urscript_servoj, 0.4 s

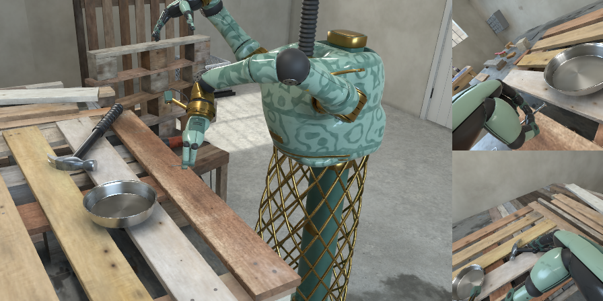R joints 152 48 86 107 -76 -88 131, 377 -120 448, 43 66 -62, 67 -69 -27, 81, tips 13 -10 103, 18 89 104, 3 90 105. L joints 124 13 58 94 87 90 -39, 461 121 203, 21 -3 -98, -43 -90 -7, 0, tips 15 -33 90, 16 -43 91, 5 -37 54. Torso joints 670. Camera 830 920 674, -46 -78 -44, -87 50 3
servoj([2.6582, 0.8381, 1.5018, 1.8680, -1.3347, -1.5276, 2.2942]) # right
rq_move(0) # right
set_thumb([0.013, -0.010, 0.103]) # right
set_index([0.018, 0.089, 0.104]) # right
set_middle([0.003, 0.090, 0.105]) # right
servoj([2.1629, 0.2257, 1.0105, 1.6453, 1.5112, 1.5649, -0.6813]) # left
rq_move(255) # left
set_thumb([0.015, -0.033, 0.090]) # left
set_index([0.016, -0.043, 0.091]) # left
set_middle([0.005, -0.037, 0.054]) # left
set_torso([0.670])

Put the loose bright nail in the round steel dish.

servoj([2.1831, 0.2714, 0.9411, 1.7081, 1.2443, 1.3972, -0.7183]) # left
set_thumb([0.015, -0.036, 0.089]) # left
set_index([0.017, -0.041, 0.090]) # left
